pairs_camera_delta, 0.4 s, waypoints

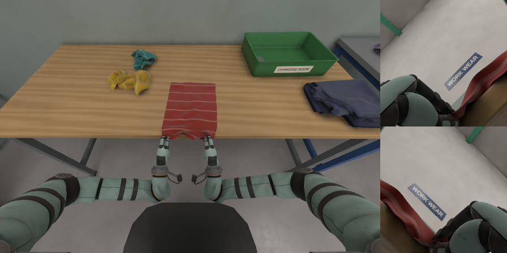R 69 50 599, -7 -70 71, -1 -71 -70, 0, tips 12 31 105, 17 42 105, 4 39 106. L -96 50 600, 5 -70 71, -1 71 70, 0, tips 14 -31 106, 18 -41 105, 3 -38 105. Base. Head 0 48. Camera 534, 0 -55 -84

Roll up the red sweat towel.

R: position x=+9 y=+0 z=-10 rotation rx=-4.1 ry=+1.4 rz=+1.5 thumb thumb_x=+3 thumb_y=+26 thumb_z=-12 index index_x=-1 index_y=-17 index_z=-8 middle middle_x=+1 middle_y=-9 middle_z=-5 | L: position x=+1 y=-1 z=-9 rotation rx=-4.0 ry=-0.4 rz=+0.2 thumb thumb_x=+2 thumb_y=-26 thumb_z=-12 index index_x=-2 index_y=+14 index_z=-7 middle middle_x=+1 middle_y=+7 middle_z=-4 | base forward=+0 left=+0 turn_left=+0.0 | head pan=-0.1 tilt=+0.0
